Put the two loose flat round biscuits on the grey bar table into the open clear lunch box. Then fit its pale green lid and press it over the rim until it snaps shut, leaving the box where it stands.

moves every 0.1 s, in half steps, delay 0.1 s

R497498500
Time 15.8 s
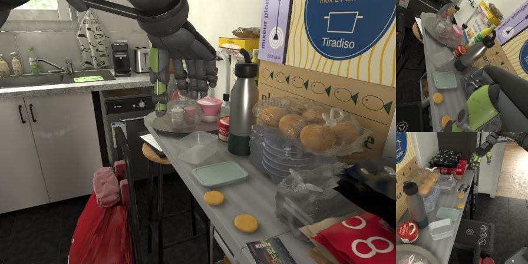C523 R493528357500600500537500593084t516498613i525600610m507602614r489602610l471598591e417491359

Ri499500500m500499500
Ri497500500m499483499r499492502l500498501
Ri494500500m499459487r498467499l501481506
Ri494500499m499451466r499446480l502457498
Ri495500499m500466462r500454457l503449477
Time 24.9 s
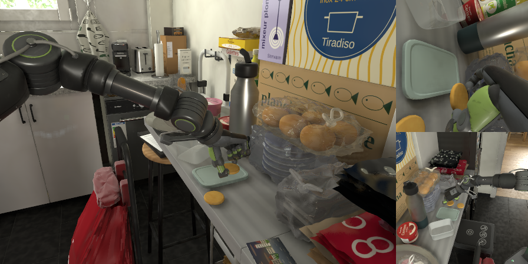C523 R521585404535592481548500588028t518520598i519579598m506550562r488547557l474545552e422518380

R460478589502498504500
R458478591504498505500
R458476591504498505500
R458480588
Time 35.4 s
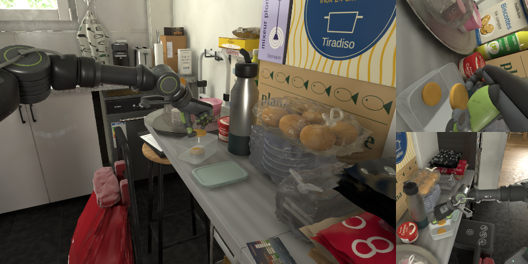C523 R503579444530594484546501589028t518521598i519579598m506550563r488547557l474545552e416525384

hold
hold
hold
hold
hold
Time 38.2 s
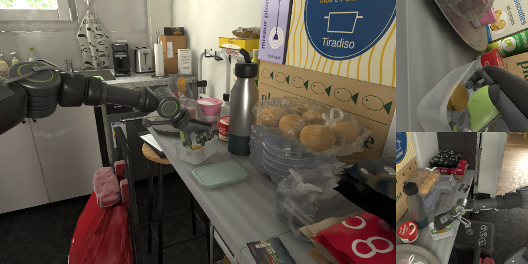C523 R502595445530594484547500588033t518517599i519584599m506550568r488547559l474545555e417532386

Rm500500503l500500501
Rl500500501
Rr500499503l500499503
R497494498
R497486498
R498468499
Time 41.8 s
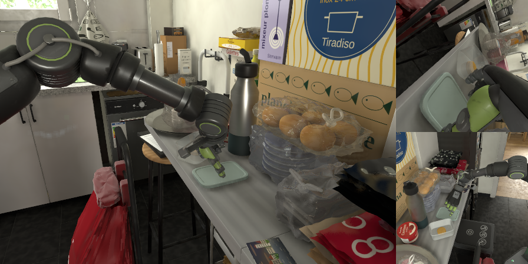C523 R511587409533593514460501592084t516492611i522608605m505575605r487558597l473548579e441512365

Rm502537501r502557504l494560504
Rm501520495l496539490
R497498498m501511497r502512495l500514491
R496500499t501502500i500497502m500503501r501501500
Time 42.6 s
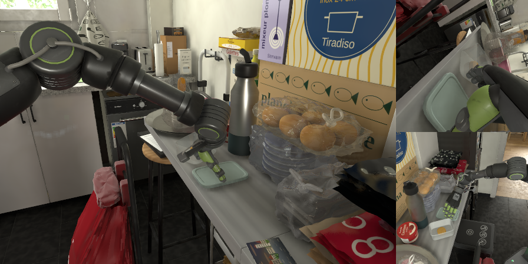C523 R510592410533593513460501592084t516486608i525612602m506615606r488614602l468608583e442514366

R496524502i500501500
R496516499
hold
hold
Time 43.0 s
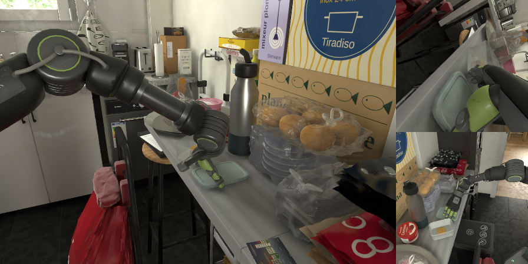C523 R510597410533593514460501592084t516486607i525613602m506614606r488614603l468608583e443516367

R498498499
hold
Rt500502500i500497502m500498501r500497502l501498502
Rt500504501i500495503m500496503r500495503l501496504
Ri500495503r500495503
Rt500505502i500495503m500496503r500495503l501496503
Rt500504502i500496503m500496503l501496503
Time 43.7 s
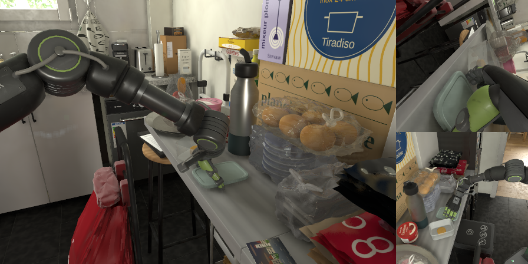C523 R510597410533593514460501592084t516489608i525608605m506611609r489609605l469604586e443516367

Rt500503502m500496503r500497502l501497502
Rt500503502
Rt500503501i500497501m500499500
Rt500508502i500495502m500498500r500495503l501496503
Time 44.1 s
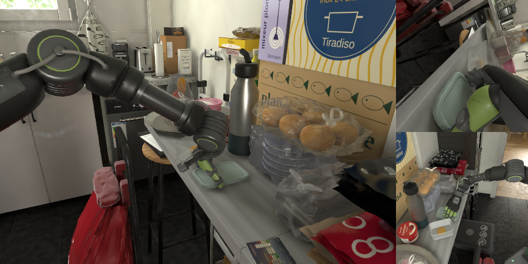C523 R510596410533593514460501592084t516491610i525606607m506607612r489606607l470601589e443516367

Rt501512502i500493502m500497500r500495503
Rt501512502i500494502
R497502500i500494502m500497501r500497501
R497504500
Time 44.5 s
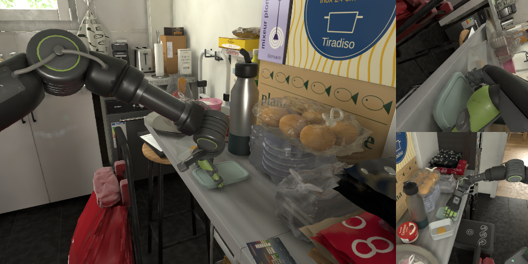C523 R510596410534593513460501592084t515494611i525604607m506607611r489602610l471597591e443516367

Ri500493503m500496502
Rt502509501
Rt502507501i499494502
Rt502504500i499494502m500497501
Rt502502500i499495502
Rt502501499i500496501m500498500
Rt502500499
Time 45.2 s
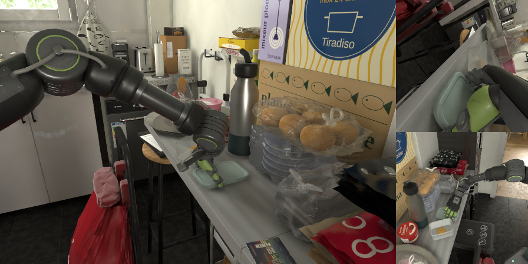C523 R510596410534593513460502592084t515494611i525605607m506607612r489600610l471597591e442516367

R498500499t502500500i500497501m500499500
R498496499t503503501i500496502m500498501
Rt502506502i500495502
R498496499
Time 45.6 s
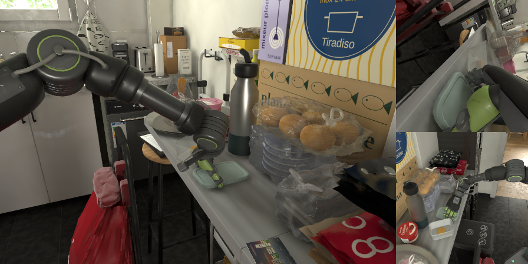C523 R510596410533593513460501592084t516493611i525605608m506607612r489601610l471597591e443516367

R497494500t500506501m500497501r500499501l500499500
R497492500t500504501i500496502m500498501
R497490500t499502500
R498488499t499501500i500496502
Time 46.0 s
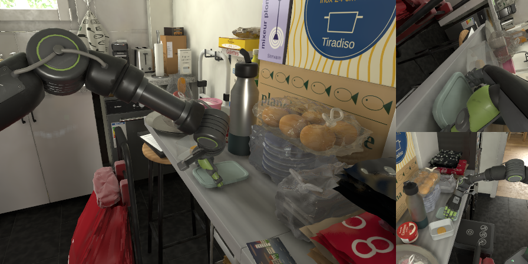C523 R510595410533593513460501592084t517494611i525605607m506607612r489599611l471595592e442516367

R498484496m500498500
R499476494t500501500
R499462494
R497446498t500501500i500497501
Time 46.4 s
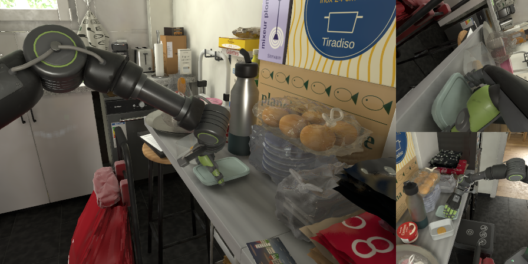C523 R510591409533593514460501592084t516493611i525605608m506606612r489598611l471596591e441513366

R494434505500494500500m500499500
R489434515500486500500
R482456531500476500500
R475484544500468500500
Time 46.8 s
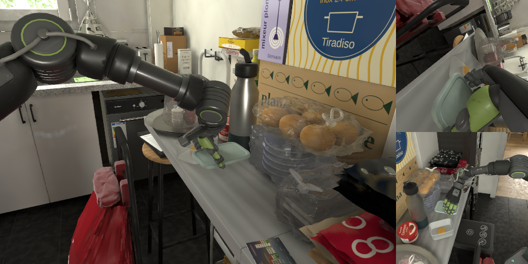C523 R509578412532593516453501588084t516492611i525604608m506606612r489598611l471596591e439511366

R473500550501464498500i500498501
R472500552501462498500
R473500550501462498500
R472500552501464498500
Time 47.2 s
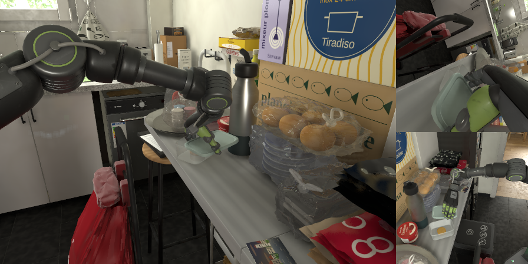C523 R503578423527593524431501572084t516492611i525605608m506606612r489598611l471596591e443518367

R472502549500472500500
R473504547500480500500
R477504542
R479504536
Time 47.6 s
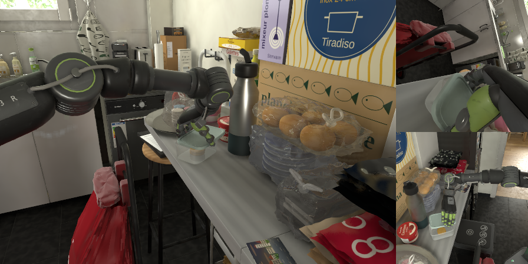C523 R498579434522593529418502558084t516492611i525605608m506606612r489598611l471596591e447529368

R485500521503500500500
hold
hold
hold
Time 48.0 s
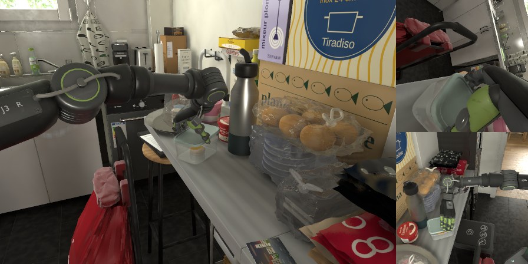C523 R496580438522593530418501558084t516492611i525605608m506606612r489598611l471596591e447530369

R497504498498502503500
R494510498496502505500
R494512498499502504500
R496510499
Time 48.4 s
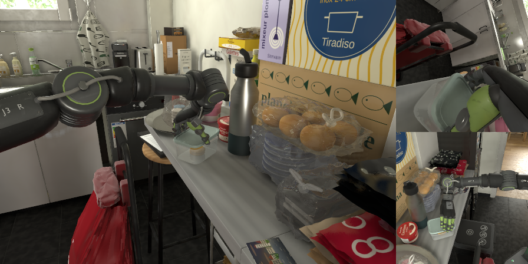C523 R496581438521594528419500558084t516492611i525605608m506606612r489598611l471596591e448532369

R498508499500500500500
R500508500t500501500i500498500l500499501
Ri500499500m501500500r500501500l500500501
Rt500499500i500501500m500501500l500501500
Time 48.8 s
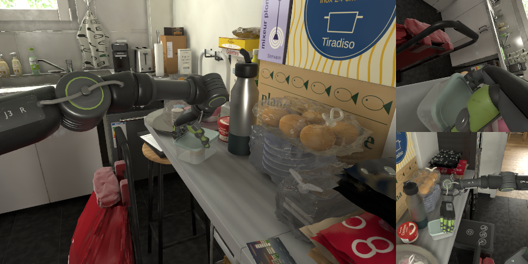C523 R496584438520594528419500558084t516492611i525604608m506606612r489598611l471596592e449534368

Rt500499499i500502499m500502499r500502499l500502499
Rt500498499i500502499m500502499r500502499l500501499
R497498498t500497498i500503498m500503498r500503499l500501499
Rt500495497i500507496m500506496r500508496l498507495
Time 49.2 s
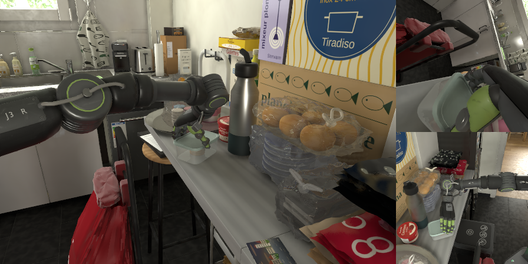C523 R496584438520594528419500559084t516490610i525606607m506608611r489600611l471597591e448534368

Rt500494497i500508494m500507495r500512493l498508495
Rt500496498r500510494l498510493
Ri500503497r500507495l499507494
Rt500499500r500507495
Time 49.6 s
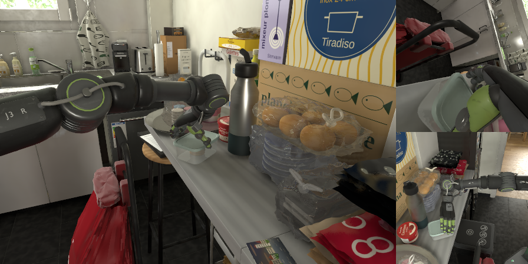C523 R496584438520594528419500559084t516485607i526614601m507615607r489608607l469606585e448534368

Ri499500500r500506495
Rr500506495
Rr500505496
Rr500504496
Rr500503497
Rr500503497
Rr500499499
R496498499r500503497
Rr500504497
Rr499505496
Rr499504496
Rr500503497l500501499
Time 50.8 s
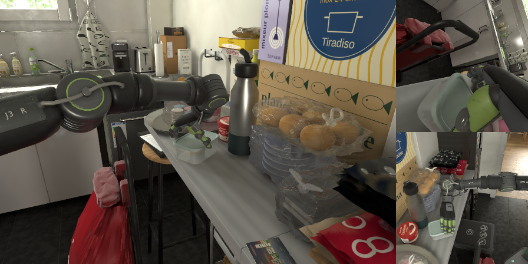C523 R496584438520594528419500559084t516485607i525614601m507615606r489613605l468608583e448534369

R497492498r500503497
R497480498r500499499
R495470496r500503497
R490466493499502502500r500503497
R492472497499510504500r500505496
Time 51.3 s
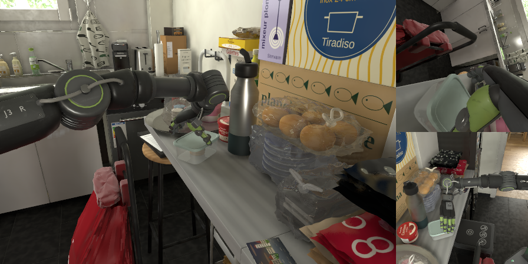C523 R495580438520594528419500559084t516485607i525614601m507615606r489611606l468608583e447530369

R501482506501520508500r500504496
R509492511502528511500r500504497
R513496512501534513500r500503497
R510498510501536513500r500499499
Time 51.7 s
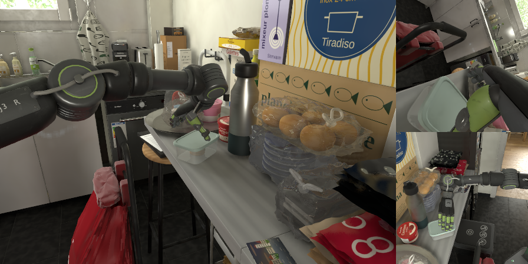C523 R497577439518595525430494571084t516485607i525614601m507615606r489613605l468608583e446528369

R506496509501534513500r500503497
R506494509502534511500
R506496509502534511500r499505496
R507496508501534513500r499504497
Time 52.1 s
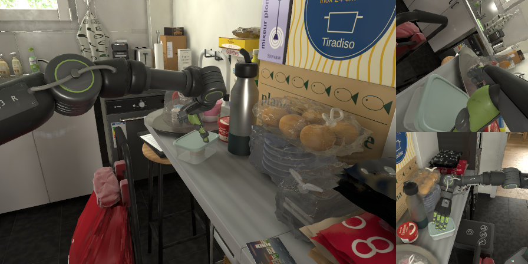C523 R499576442515597522452488587084t516485607i525614601m507615606r489612605l468608583e443525370

R509496509501534513500r500503497e493486500
R506496509501534513500r500499499
R504496508501532513500r500503497
R505496506502528511500r500503497
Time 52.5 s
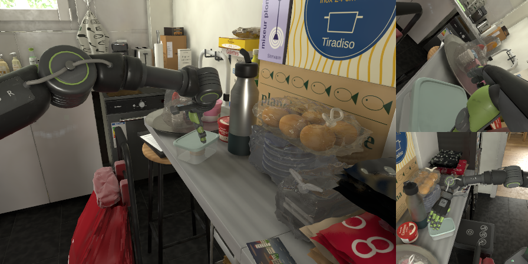C523 R501576444509598518477484596084t516485607i525614601m507615606r489611606l468608583e441522371

R504496505502520507500r500505496
R500498503500512503500r500504496
Rr500504497
Rr500503497
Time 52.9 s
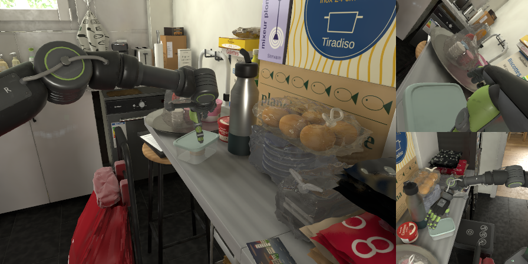C523 R502576445507598518491483598084t516485607i525614601m507615606r489612605l468608583e440521372

R497498498500500500500r500503497
Rr500499499
Rt505503501i501501500r500496501
Rt529519504i501505497m500505499r499501498
Rt551548496i502509494m499512495r498510493l498502498
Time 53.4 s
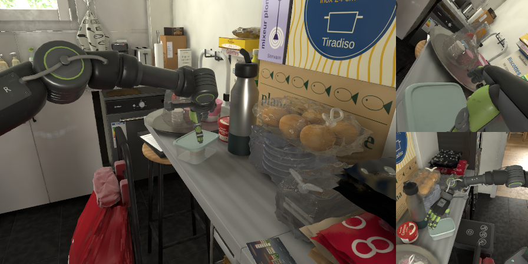C523 R502576445507598518491483598084t523488609i525616601m507616606r489608607l468608583e440521372

Rt552575479i503513490m499519490r495520486l495500499
Rt522587462m498518488r494522482l492503497
Rt493571463i502507493m499513490r494515486l492504495
Rt480541477i501504495r497507493
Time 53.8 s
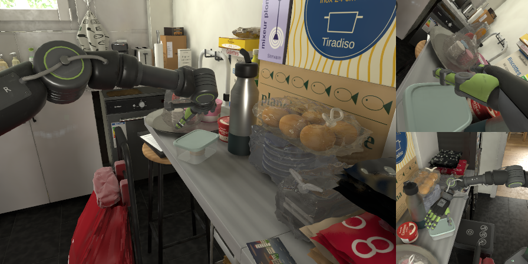C523 R502576445507598518491483598041t574575578i528628591m505637594r483628593l461610581e440521372

Rt488513494i499500500m500502498l497503496
Rt491498505i495483514m499486510r500495504l499500499
Rt489485511i492455524m499443517r501462516l501484510
Rt480474510i494432519m501417493r504428503l508451510
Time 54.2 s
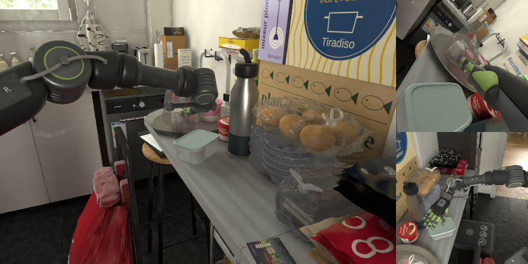C523 R502576445507598518491483598016t557587576i524614602m504622604r482621599l459608582e440521372

Rt472465503i497438508m502428471r505426472l513436488
Rt473469498i500464499m504462465r505452456l512449470
Rt481481495i500486498l508478468
Rt491490497i500496499r501497486l504496483
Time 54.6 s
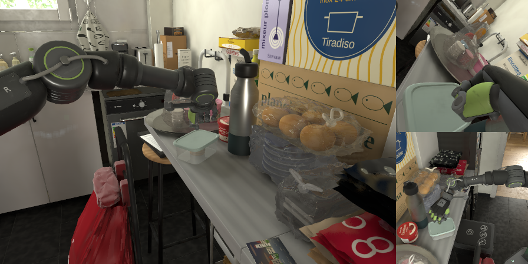C523 R502576445507598518491483598000t528551580i520558611m506551576r488547568l472544565e440521372

Rt496496497m500499495
R498506499t498497498i500498500l500500498
R498522499i500499500
R498530499i500499500l500500499
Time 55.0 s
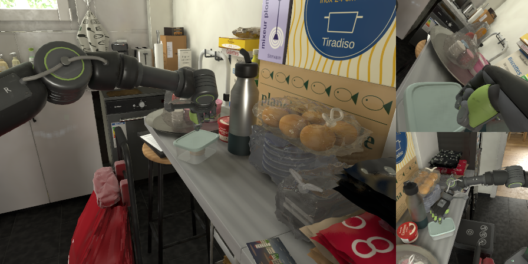C523 R502578445507598518491483598000t524546577i520556611m506550571r488546564l473544559e440522372

R497526500t499500499i500497499
R499518502
R502516501
R502520501i500499500
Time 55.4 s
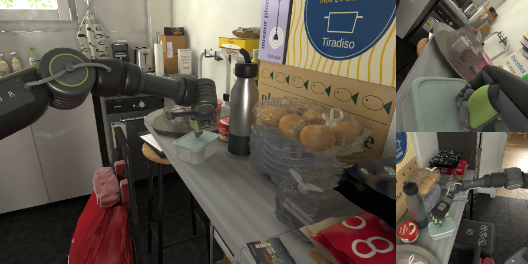C523 R502582445507598519491482598000t523546576i521553610m506550571r488546564l473544558e441525372

R503528502i500499500
R505536504
R508540503
R507544500
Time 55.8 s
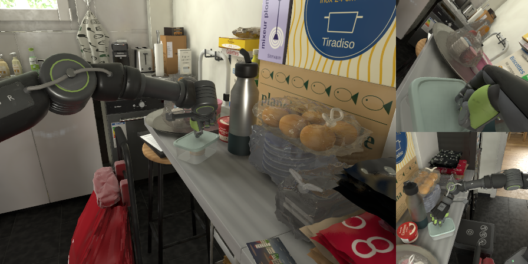C523 R502583446508598520491480598000t523546576i521551609m506550571r488546564l473544558e443527372

R507544500i500502501
R506536499i500503501
R502522494
R499506494i499503501
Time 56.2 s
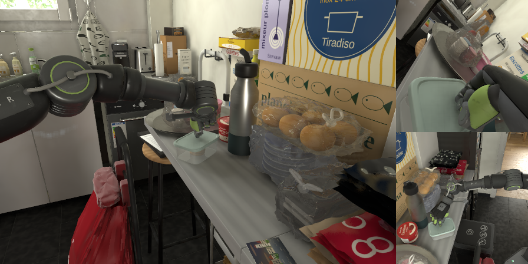C523 R502583445507598520491481598000t523545576i521552610m506550571r488546564l473544558e442526372

R496486495i499502501
R495470494
R494458495i499500500
R494464498i500499500
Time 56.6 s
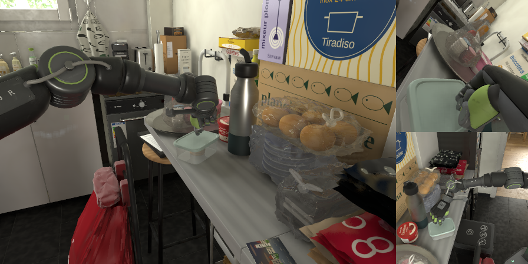C523 R502578445507598518491483598000t523546576i521554610m506550571r488546564l473544558e440522372

hold
hold
hold
hold
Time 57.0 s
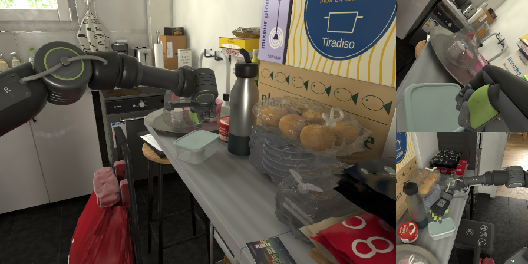C523 R502576445507598518491483598000t523546576i521553610m506550571r488546564l473544558e440521372

R497496498t500500502i500503501
Rt499496513i498519503m499502510r500500504l500500501
Rt496477531i499541501m499519530r499505523l501499511
Rt494448531i502551493m499548536r497535542l498516532
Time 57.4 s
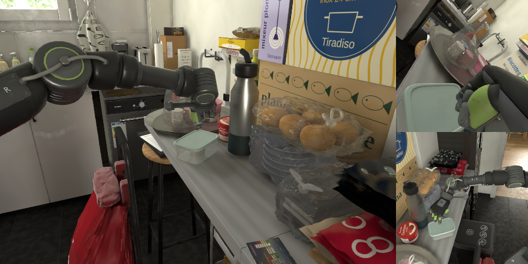C523 R502576445507598518491483598001t522543588i519568613m506552582r488545570l473543560e440521372

Rt495441519i505548487m501564523r497562535l494547533
Rt497457504i503529487r500561517l492565513
Rt499476496i504514491m501526497r503540498l496552495
Ri502505495m501510497r504517494l499528486
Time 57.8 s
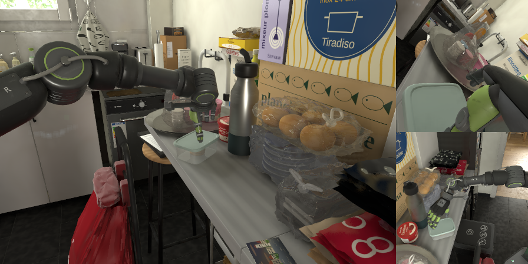C523 R502576445507598518491483598084t516488608i523613602m506613606r486607605l466600589e440521372

Rr502510495l501510491
R497500498501496498500t500499500i501500500m500502500r501505497l501504496
R495500496501490496500
R494502495501482491500
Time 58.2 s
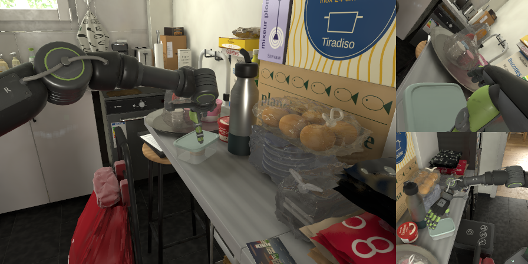C523 R501576445508598518487483598084t516483607i525615601m507617605r489616601l467610581e441522372

R493504492501476488500
R491504491499470487500
R489504492501468486500
R489506492501470486500
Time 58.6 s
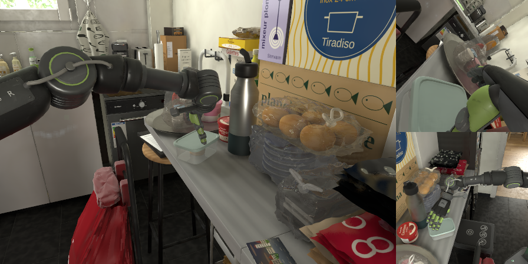C523 R500578443513597521466484593084t516484608i525614601m506617606r489616601l467610581e443524371

R490506493501470486500
R491506491501468486500
R491506491501468486500
R491504491501470486500
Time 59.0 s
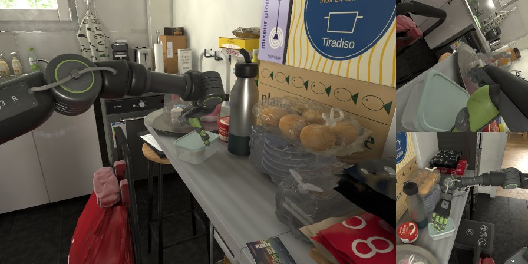C523 R499579442518595525443489582084t516484608i525614601m506617606r489616601l467610581e445527370

R490504490501470486500
R490506490501470486500
R488506489501468486500
R488506489499472487500
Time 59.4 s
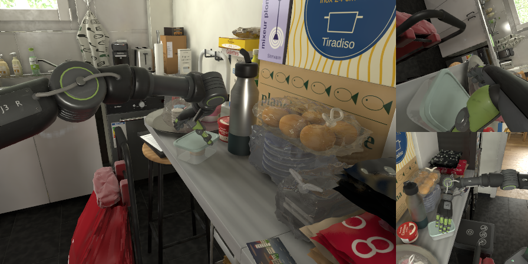C523 R498581440522593531425496566084t516484608i525614601m506617606r489616601l467610581e447530369

R490506490500478490500
R492512494500486493500
R497520500
R500520503500498500500
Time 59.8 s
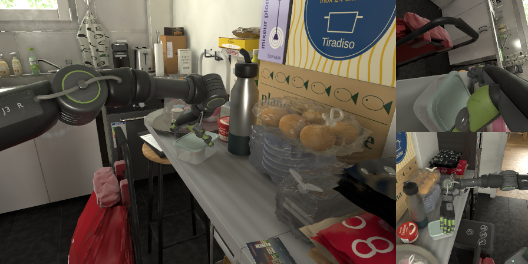C523 R497584439524591533418501557084t516484608i525614601m506617606r489616601l467610581e447532369

hold
hold
hold
R496498499t500505501i500495504m500494504r500496504l501496504
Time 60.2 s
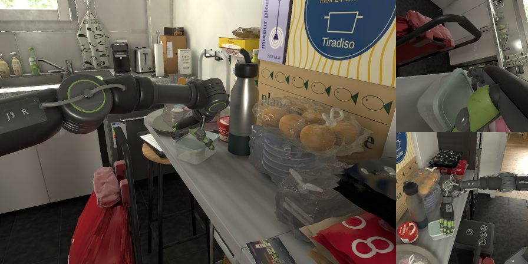C523 R497585440523591533418500557084t516484608i525614601m506617606r489616601l467610581e448534369

Rt500511504i500490507r500490507l503491507
Ri500494504m500494504
Ri500493504m500494504l501496503
Rt500499500i500497501m500499500r500496503l501497503
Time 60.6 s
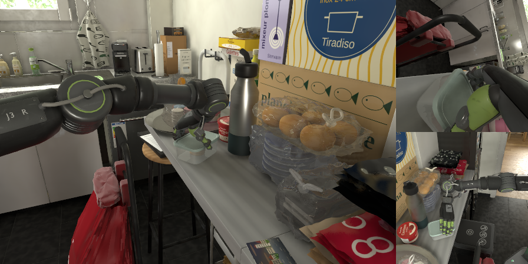C523 R497586440523591533418500557084t516492611i525607606m506610610r489607607l470601588e448535369

Rt500507501i500490503m500497500r500496502l501497503
Rt500525503i499484505m500493501
Rt501539501i499480505m500490502
R497496498t501534501i499483504m500493501
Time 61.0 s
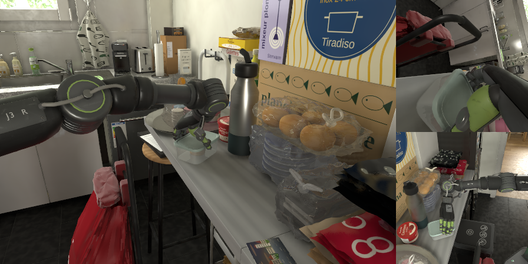C523 R497585440523591533418500557084t515494611i525605607m506606611r489603609l470599590e448535369

R498494499t503533499i499478506m500490503r500496502l501497502
R497490500t504528500i499480506m500490503
R497486498t504524500i499481506m500491503
R497486498t503519501i498483506m500492503
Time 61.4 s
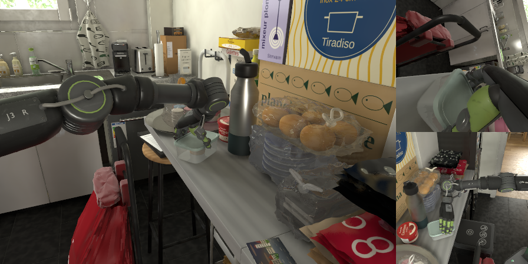C523 R497584440523591533418500557084t516496612i526607607m507607612r489599611l471596592e449534368

Rt501511500i498485505m500494502
Rt500505500i499487505m499495502
Rt500502499i499488505m499496501
Rt499500498i500490504m500497500
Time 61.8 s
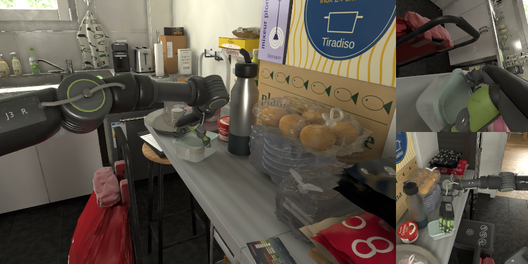C523 R497584440523591533418500557084t517494611i525606607m506606612r489599611l471596592e449534368

Rt499500498m500499500
Rt500500499i500493503m500501500
Rt500502500i499495502m500500501
Rt500508502i499494502m500498501
